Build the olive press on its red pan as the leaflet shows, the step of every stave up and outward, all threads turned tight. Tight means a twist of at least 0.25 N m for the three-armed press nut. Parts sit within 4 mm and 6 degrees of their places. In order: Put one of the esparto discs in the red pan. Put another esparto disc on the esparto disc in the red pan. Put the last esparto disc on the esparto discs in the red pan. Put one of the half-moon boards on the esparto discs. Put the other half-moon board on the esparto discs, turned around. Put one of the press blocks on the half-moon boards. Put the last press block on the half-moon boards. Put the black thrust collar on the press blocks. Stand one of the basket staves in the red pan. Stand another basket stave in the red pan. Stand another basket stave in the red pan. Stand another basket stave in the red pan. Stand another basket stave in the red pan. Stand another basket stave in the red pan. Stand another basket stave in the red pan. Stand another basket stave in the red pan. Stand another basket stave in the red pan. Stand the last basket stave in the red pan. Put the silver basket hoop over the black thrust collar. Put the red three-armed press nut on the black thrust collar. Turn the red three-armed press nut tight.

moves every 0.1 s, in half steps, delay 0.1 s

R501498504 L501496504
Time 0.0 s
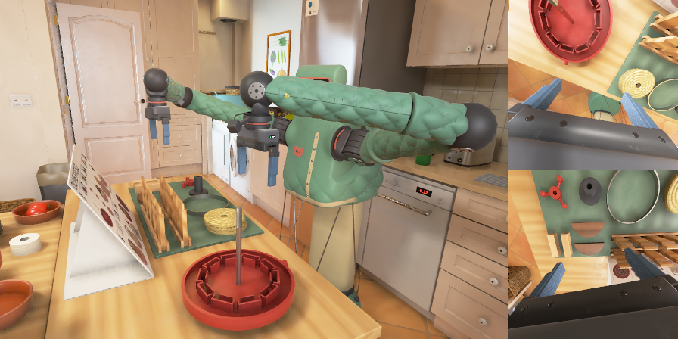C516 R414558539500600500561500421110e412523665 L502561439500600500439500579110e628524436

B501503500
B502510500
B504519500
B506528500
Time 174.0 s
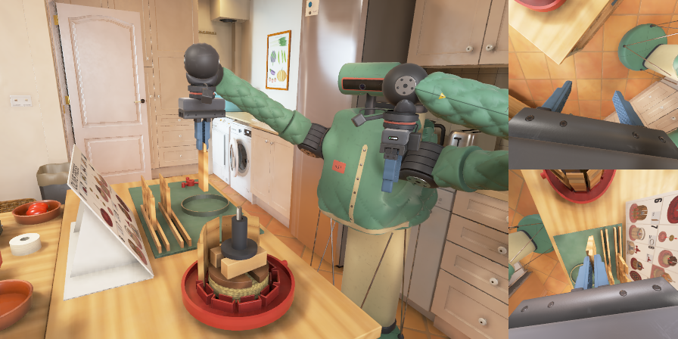C516 R471544449497600503414500449006e459493573 L577556416500600500554500584076e691536376

R585468418500496502500e539482394
R586468420500496502500e543484395
R586468420500496502500e550486391
R584468420502496501500e555490392
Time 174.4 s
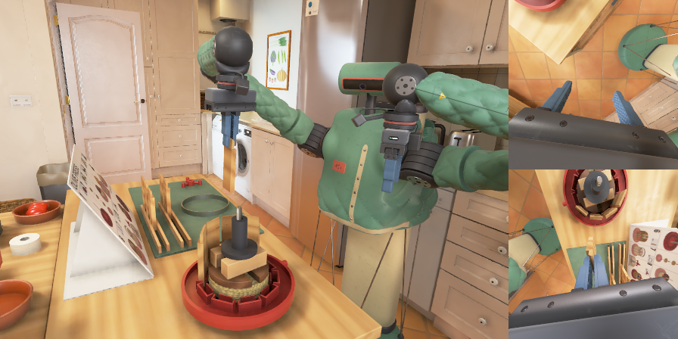C516 R490537430496600505416499446006e470487553 L578556416500600500554500584076e691536376

R580472423502496501500e558494396
R576482431500496500500e554500405
R565508444500496500500
R546538460
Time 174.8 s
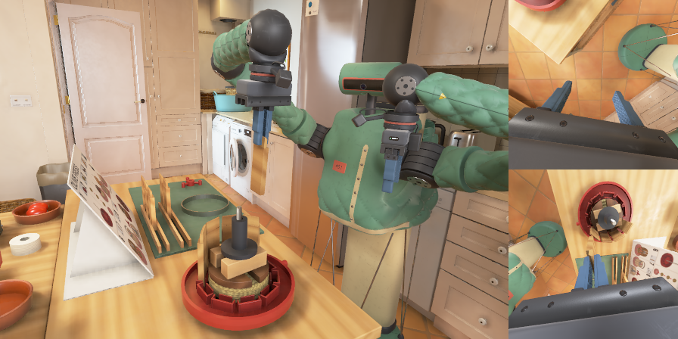C516 R507535414495600506417500444006e481486535 L578556416500600500554500584076e690536376

R525574478
R510600491
R502612501e481550472
R501614504e483548473
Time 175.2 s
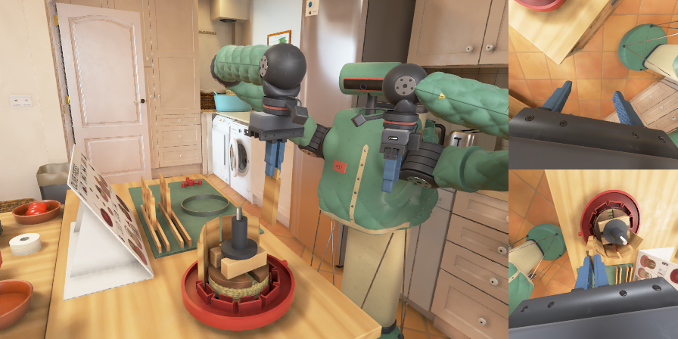C516 R510556410495600506418500443006e478493529 L577556416500600500554500584076e690536376

R503596503
R503576503
R501550504
R501524504
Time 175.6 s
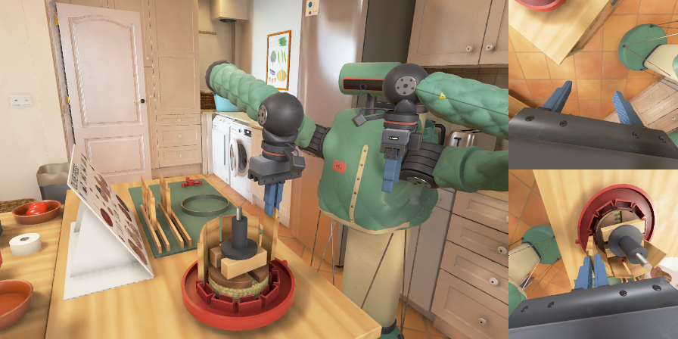C516 R511574410495600506418500443006e475500527 L578556416500600500554500584076e691536376

R499506504
hold
hold
hold
R500502502502498500500
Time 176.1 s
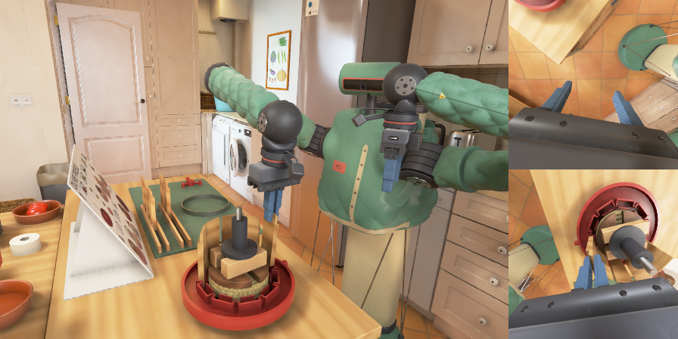C516 R510575410495600506418500443006e474501527 L578556416500600500554500584076e690536376

R499506502
R499506504
R501504504
R502500501
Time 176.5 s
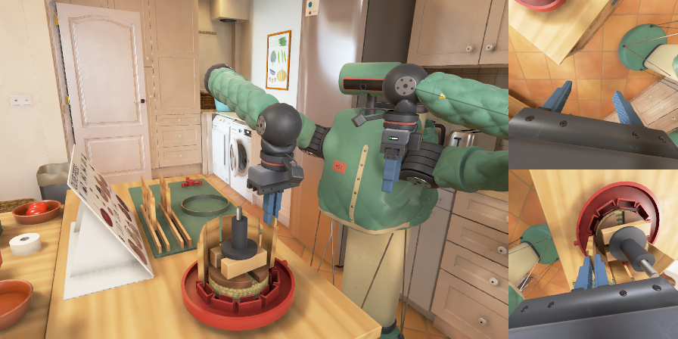C516 R510577410495600507418500443006e474502526 L577556416500600500554500584076e690536376

R503500497
R504502499
R501504504498500499500
R498508509493500496500
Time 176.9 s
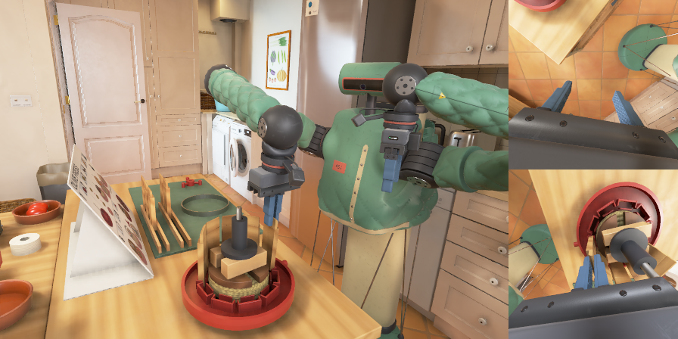C516 R511578410495600508418500443006e474503526 L578556416500600500554500584076e690536376

R495514514490500494500
R493518514490500494500
R493516512492500494500
R497508507495500497500
